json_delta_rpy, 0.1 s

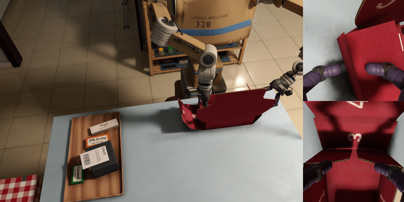R 436 -131 82, 1 0 -100, -100 2 -1, 65, tips 0 -41 141, 0 40 141. L 462 141 81, 24 -71 -66, -25 -71 66, 34, tips 0 26 130, 0 -25 131. Base. Camera 1178 -392 1054, -65 2 -76, 11 99 -7

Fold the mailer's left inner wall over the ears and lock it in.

{"right": {"grip": 0.62}, "left": {"position": {"x": 0.1, "y": -10.8, "z": 0.5}, "thumb": {"thumb_x": 0.0, "thumb_y": -0.5, "thumb_z": 1.0}}}
